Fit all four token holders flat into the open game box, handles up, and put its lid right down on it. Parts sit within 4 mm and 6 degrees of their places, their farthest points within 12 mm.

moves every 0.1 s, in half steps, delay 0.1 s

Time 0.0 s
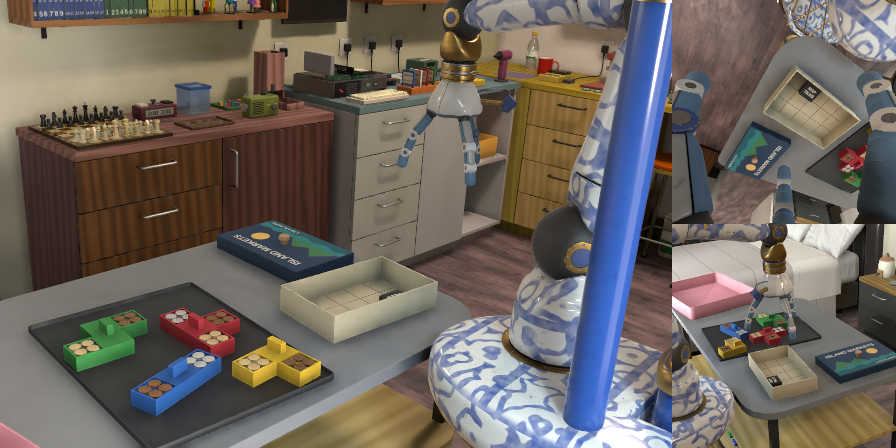C519 R556587580500600499432499426142t500418647i571541647m429541647e612514522

hold
B500504500
B500513500
B501526500
B501536500
B501539500
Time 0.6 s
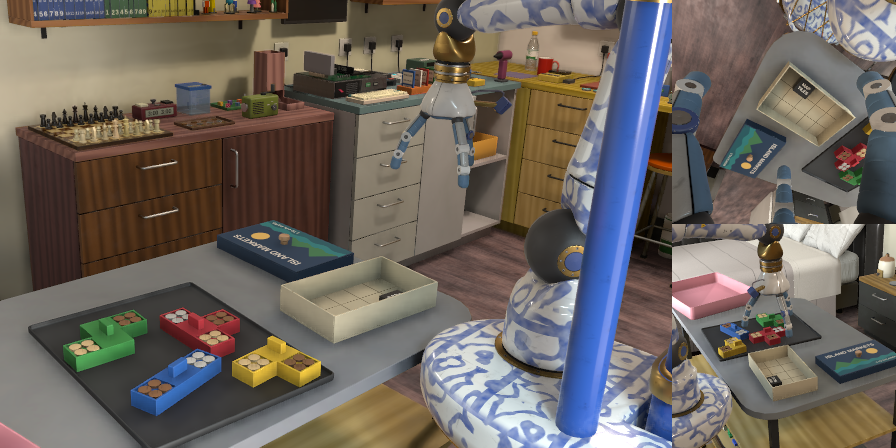C519 R551587575500600499432499426142t500418647i571541647m429541647e609514518

B501537500
B501530500
B501519500
hold
hold
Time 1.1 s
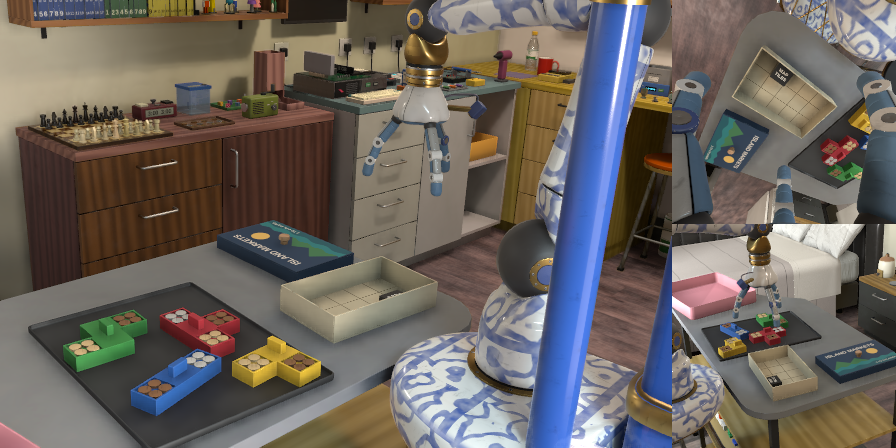C519 R540587563500600500432500426142t500418647i571541647m429541647e597514506

hold
hold
hold
hold
R492504497500508500500t500502500i499499500m501499500
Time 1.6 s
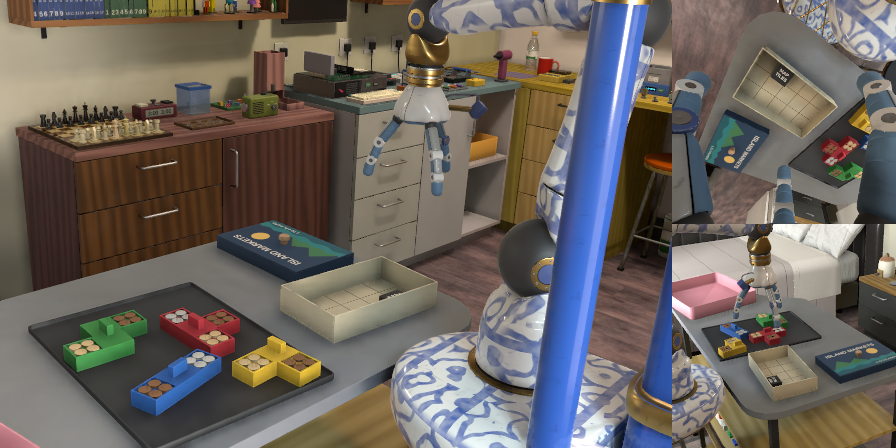C519 R541587564500600499432500426142t500418647i571541647m429541647e597514506

R481510493500520500500t500507500i494497500m506497500
R462518486499538502500t500512500i490494500m510494500
R447526479499554502500t500511500i490495500m510495500
R434534473497566501500t500509500i491495500m509495500
R426538471496574502500t500506500i491495500m509495500
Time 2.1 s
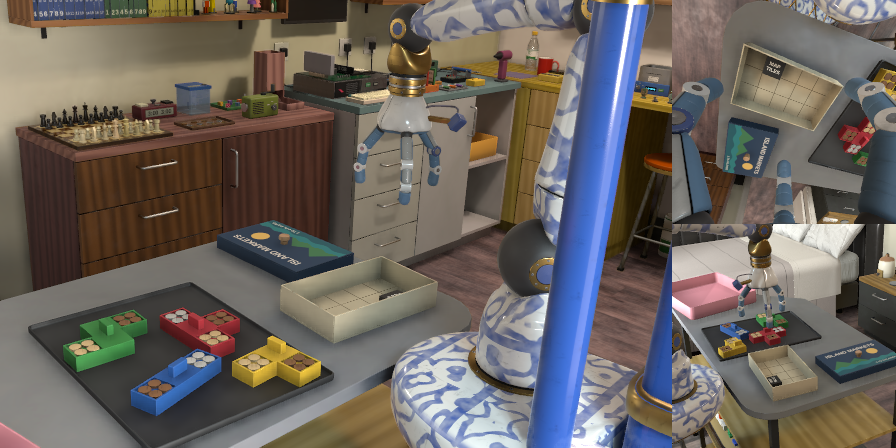C519 R532591560500600499412499452123t500430647i560535647m440535647e590513505

R422538470496580502500t500505500i491494500m509494500
R422538470496580502500t500505500i491494500m509495500
R422538470496578502500t500506500i491495500m509495500
R423538469496580502500t500507500i491495500m509495500
R423538469494580501500t500508500i490495500m510494500
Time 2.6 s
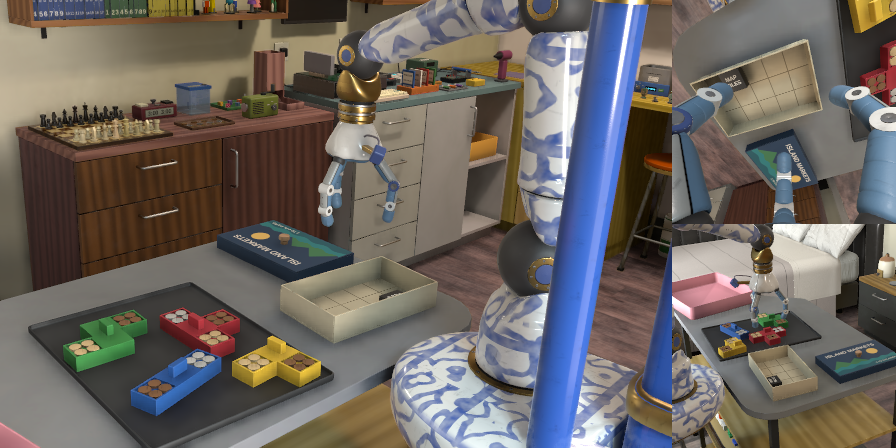C519 R511602553498600497402499522098t500439647i548527647m452528647e573512505

R423538469494578501500t500508500i490494500m510494500
R420538469494578501500t500508500i490494500m510494500
R421538468494580501500t500508500i491494500m509495500
R423538469496580500500t500508500i495497500m505497500e430518485
R423536469496578500500t500511500i496498500m504498500e427522481
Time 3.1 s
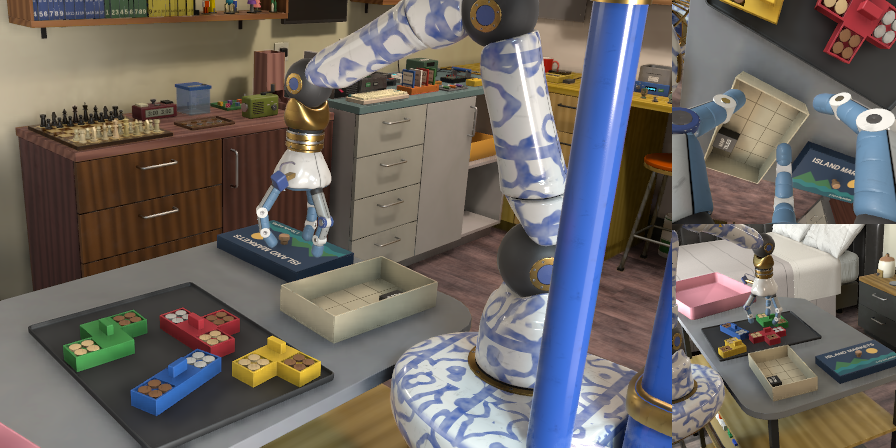C519 R491612545496600495442502582069t500451647i534519647m466520647e555515505

R421536468493578500500i498499499m501499499e430526480
R423538469493578500500t500507499i489494497m511493497
R422538470494580499500t500502500i499500500m501499500
R423538469494580499500t500504499i496498499m504498499
R425536470494578499500t500502500i504502501m496503501
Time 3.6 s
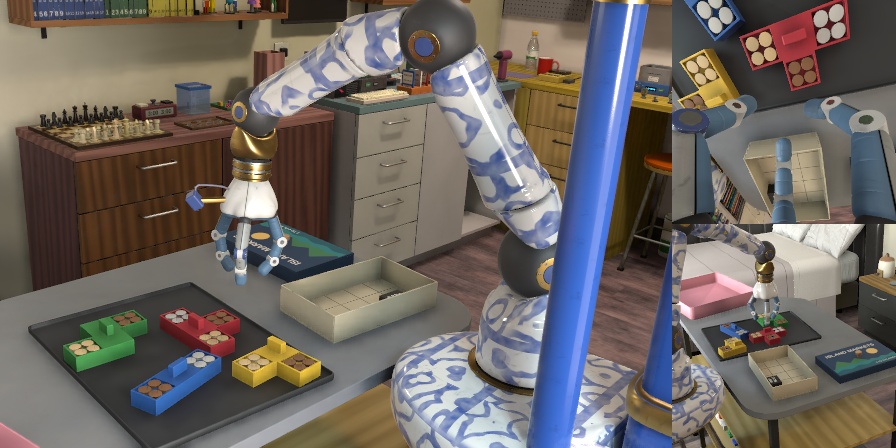C519 R470622537495600493512508599052t500462647i528516646m472516646e535523499

R426534471493574500500t500502500
R434532473493564500500
R447526479494552499500
R465516485496536500500i501501500
R477508491497522501500
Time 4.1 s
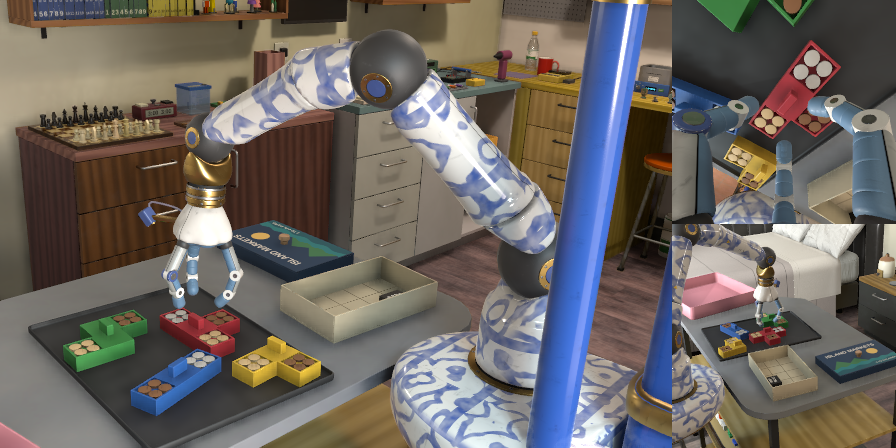C519 R454631530493599491565511575055t500464647i530517646m469518646e520533494

R490502496499512502500
hold
hold
hold
R500500500
R505504503t500505500i496497500m504497500
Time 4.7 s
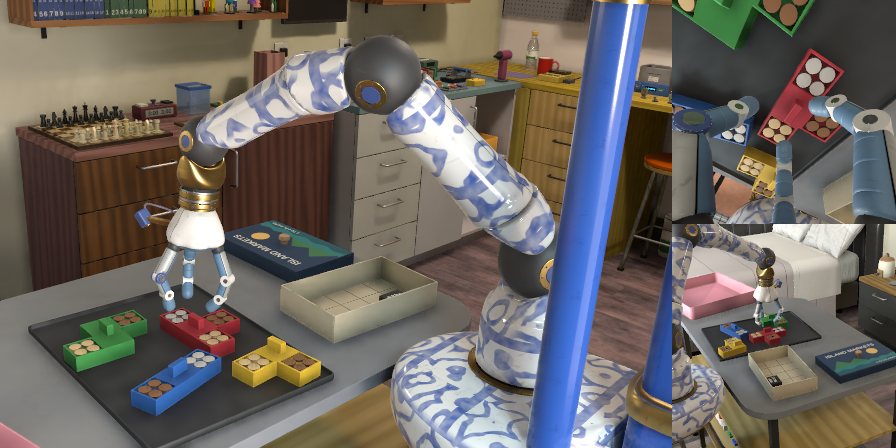C519 R452631530491599491570512570056t500464647i531518646m469518646e519535494

R511508509
R515518514t500505500
R515530514t500503499i496498499m504498499
R511534509t500509497i489494496m512494496
R505528503t500502499i498499499m502499499
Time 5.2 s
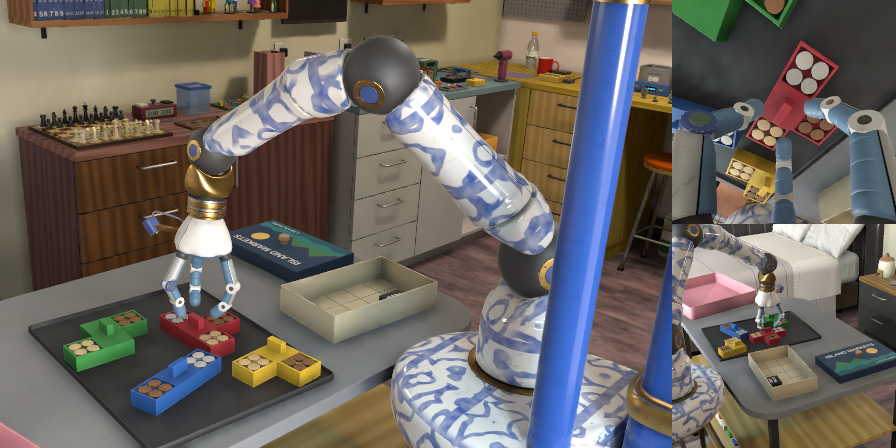C519 R455636532491599491570513570044t500470646i526515646m474515646e518535495

R502518501t500506499i493496498m507496498e491510492
Rt500496502i505503502m495503502e495506492
hold
Ri505503502
hold
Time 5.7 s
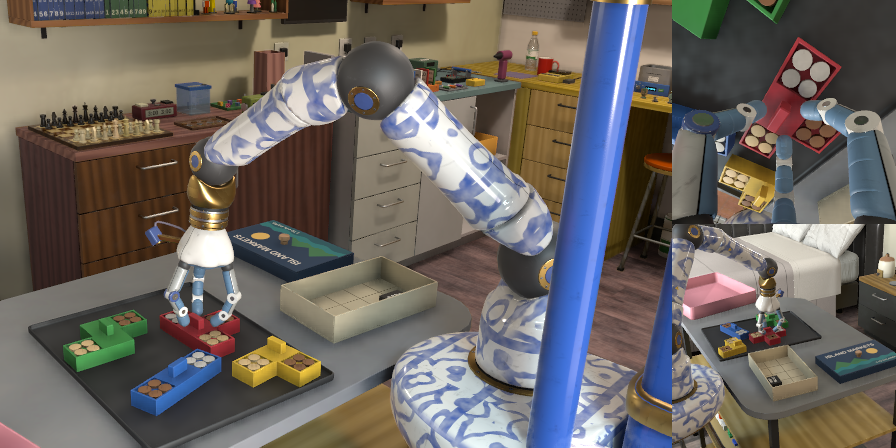C519 R455640532491599491570512570041t500471646i525514646m476514646e517537494

R498500499t500506500i496498501m504497501
R498504499t500512500i491495500m509494500
Rt500512500i490494500m510494500
Rt500512500i489494500m511494500
Rt500505500i494496500m504498500
Rt500499500i495497500m505498500
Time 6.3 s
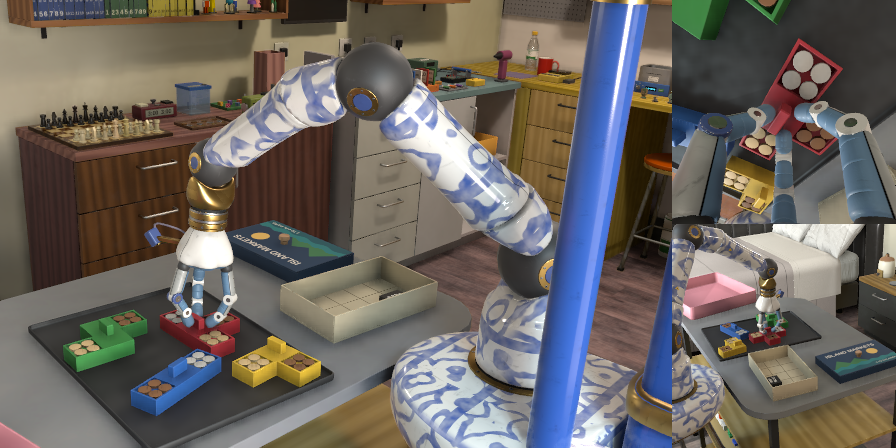C519 R455640532491599491570512570021t500483647i517510647m484509647e516537494

Rt500504497i496497497m505497497
Rt500511495i488493493m512492493
Rt500518491i482490488m517489488
Rt500518491i482489488m517489488
R500492500i484488489m516488489
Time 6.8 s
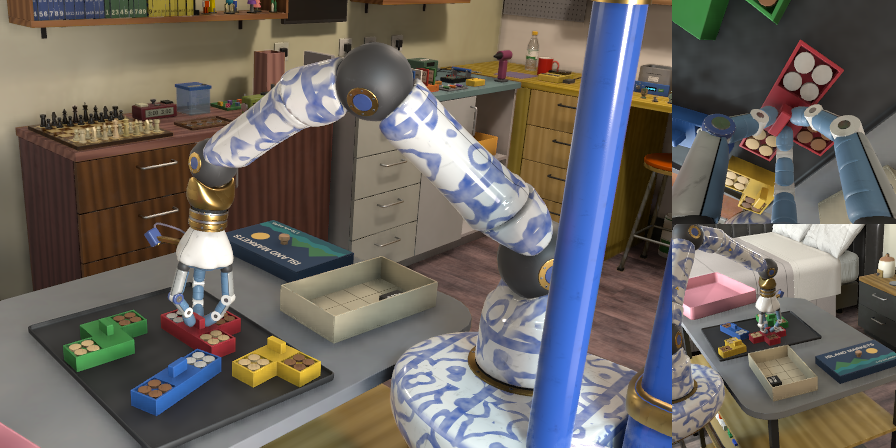C519 R455640532491599491570512570013t500485646i512508646m489508645e516537494

R500480500t500516492m515488490
R502460501501500498500i486487490
R506436501501496498500m514487490
R517424511503482499500
R539428524504460500500
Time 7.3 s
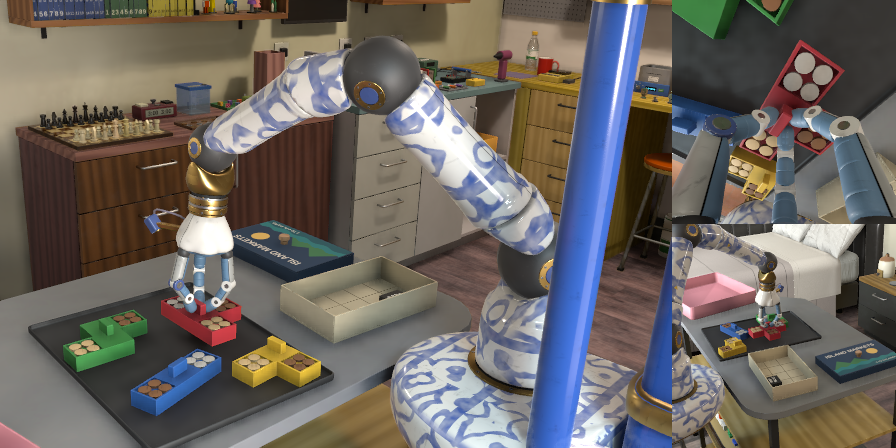C519 R455632532492599491569512571011t500486646i511508645m490508645e520534494

R557448538507440500500
R568474542507428500500
R570490546507424500500
R571498544507422497500i487486490m513486490
R571500544507422497500
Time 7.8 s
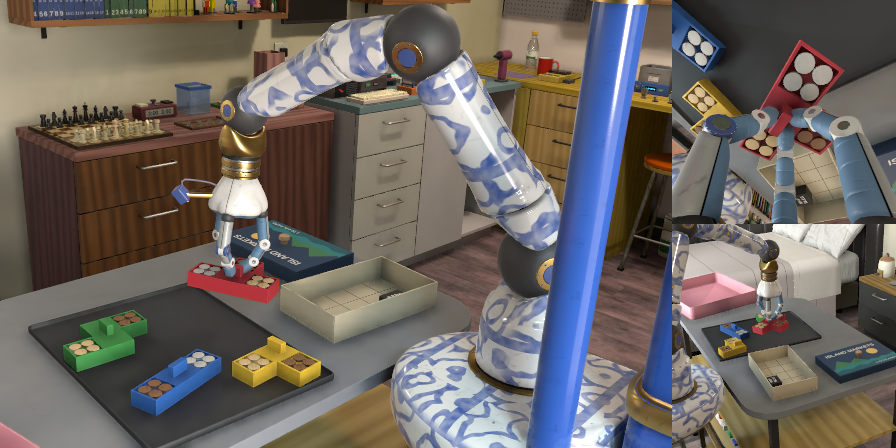C519 R470621541495600494523507597011t500486646i511508645m490508645e532525500

R571502544505422496500
R572502547504422498500
R572500547504422498500
R571500544503422495500
R571500544503422495500m512485490
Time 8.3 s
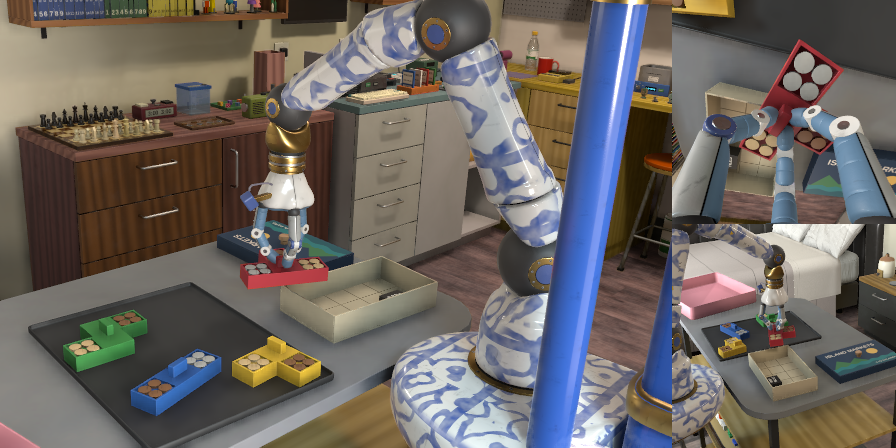C519 R489622553500600496454503589011t500486646i511508645m490508645e542520507

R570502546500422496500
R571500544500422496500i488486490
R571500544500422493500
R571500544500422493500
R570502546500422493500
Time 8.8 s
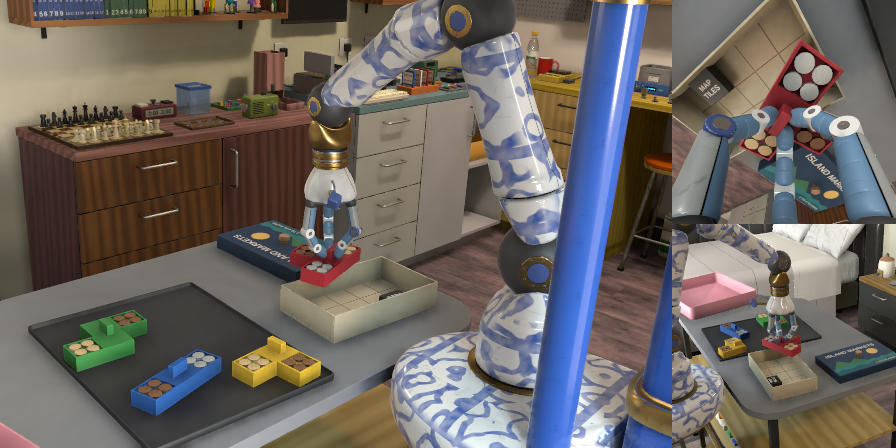C519 R508622565505600499407505536011t500485646i511508645m490507645e550517512

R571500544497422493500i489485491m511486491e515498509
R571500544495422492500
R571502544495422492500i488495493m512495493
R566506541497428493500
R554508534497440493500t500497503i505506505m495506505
